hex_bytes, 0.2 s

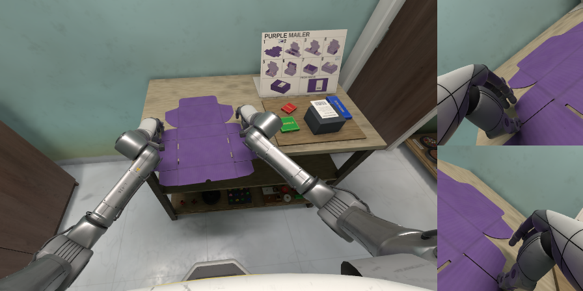R 98 628 608, -12 94 32, -30 -34 89, 34, tips 13 16 134, 16 86 136, 6 47 80, -11 43 72. L -256 633 543, 1 94 35, -2 35 -94, 25, tips 15 -31 134, 25 -72 135, 6 -72 136, -11 -73 131. Base. Head -5 52. Camera 1476, 0 79 61, 100 0 0

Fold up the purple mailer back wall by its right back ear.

76B8667AA8008008009B88008008008008008008008008008008008007C37807327ED80F81AA637FF811803800800800800800800800800800800800800800800
